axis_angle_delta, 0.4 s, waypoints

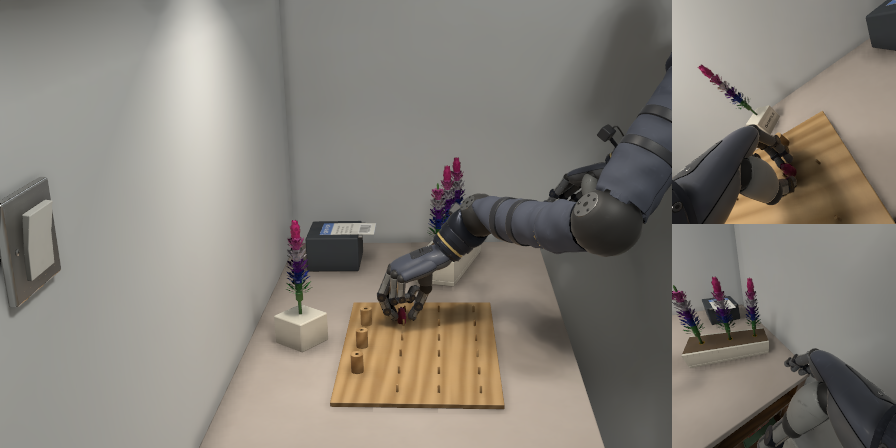R 335 -147 104, 34 37 -86, 78 -63 3, 96, tips 15 -12 123, 21 106 124, 4 106 125, -13 107 122, -28 104 102. L 560 238 29, 14 6 -99, -90 -40 -16, 17, tips 15 -31 125, 24 -63 126, 6 -63 126, -10 -40 66, -22 -39 59. Camera 115 1602 652, 36 -88 -30, -93 -37 -5

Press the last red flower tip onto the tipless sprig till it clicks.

right position: 0.0 0.0 0.0; rotation: -0.05 -0.03 -1.00 0.1; thumb: 0.0 0.0 0.0; index: 0.0 0.0 0.0
left position: 0.0 0.0 0.0; gripper: 0.0; thumb: 0.0 -0.5 -0.1; index: 0.0 0.9 -0.1; middle: 0.0 0.5 -0.1; ring: 0.0 0.0 0.0; little: 0.0 0.0 0.0
